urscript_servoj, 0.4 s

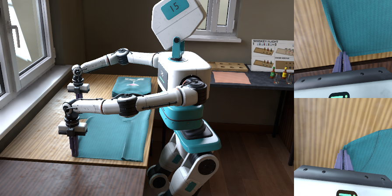R joints 89 42 -110 49 -77 75 -69, 582 -427 795, -1 0 -100, -96 27 1, 4. L joints 85 9 -102 47 95 -78 -68, 602 105 795, 0 0 -100, -96 27 0, 4. Torso joints 318. Base. Camera 508 1428 1651, -18 -90 -39, -98 19 2
servoj([1.5547, 0.7296, -1.9206, 0.8518, -1.3389, 1.3017, -1.2030]) # right
rq_move(246) # right
servoj([1.4920, 0.1552, -1.7717, 0.8170, 1.6612, -1.3617, -1.1851]) # left
rq_move(247) # left
set_torso([0.318])
set_base([0.000, 0.000, 0.0000])

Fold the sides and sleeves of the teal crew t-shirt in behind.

servoj([1.6139, 0.7767, -1.9212, 0.9443, -1.3607, 1.3280, -1.1575]) # right
rq_move(243) # right
servoj([1.5078, 0.1859, -1.7676, 0.8775, 1.6519, -1.3580, -1.1602]) # left
rq_move(243) # left
set_base([0.000, 0.000, 0.0004])
